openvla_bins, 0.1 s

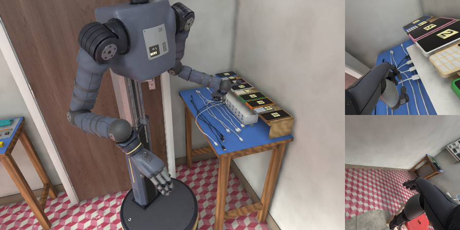R -57 227 800, 5 84 54, 88 22 -43, 96, tips 15 -12 123, 21 106 124, 4 106 125, -13 107 122, -28 104 102. L 323 -81 1526, 23 74 63, 35 54 -77, 10, tips 17 -30 107, 17 -68 108, 6 -43 74, -10 -41 64, -22 -40 59. Base. Camera 830, -5 -84 -54

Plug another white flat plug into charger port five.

128 128 128 128 128 128 255 128 128 128 128 128 128 128 128 128 128 128 128 128 128 128 128 137 114 128 130 129 22 128 128 128 128 128 128 128 128 128 128 129 129 128 128 128 128 128 128
